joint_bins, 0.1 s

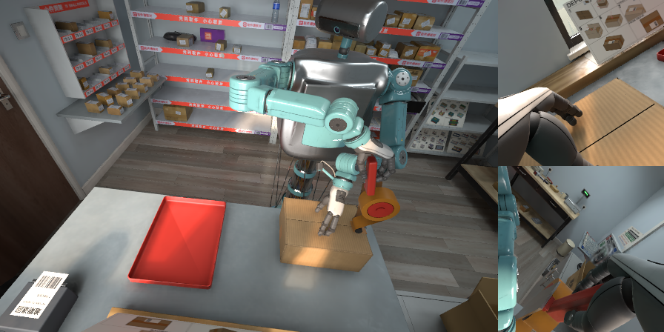R joints 100 29 -90 93 -70 47 158, 474 15 367, 9 18 -98, 16 97 20, 17, tips 15 31 124, 21 63 125, 4 64 125. L joints 41 5 -59 93 10 -76 63, 472 -72 140, 1 -27 -96, -100 9 -4, 85, tips 16 2 125, 21 -101 126, 4 -95 125. Torso joints 460. Base. Camera 956 -363 797, -75 4 -66, -1 100 6

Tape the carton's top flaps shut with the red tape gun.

127 134 129 132 129 127 127 5 128 128 128 128 128 128 128 128 128 128 128 128 128 128 128 128 237 128 128 128 128 128 128 128 128 128 128 128 128 128
